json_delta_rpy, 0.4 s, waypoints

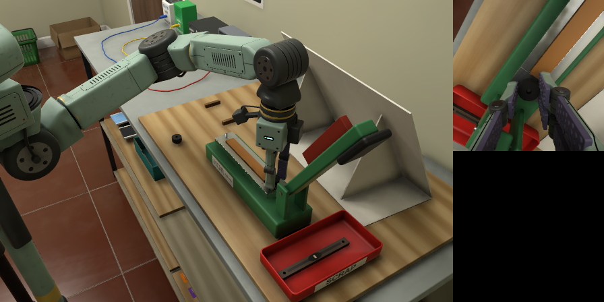R 501 -431 109, -1 0 -100, 98 22 0, 25. Camera -28 -731 638, 62 49 -61, 60 -80 -3

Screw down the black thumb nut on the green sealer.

{"arm": {"position": {"x": 0.2, "y": -0.1, "z": -0.1}, "rotation": {"roll": -0.3, "pitch": -0.3, "yaw": 16.9}, "grip": 0.30}}
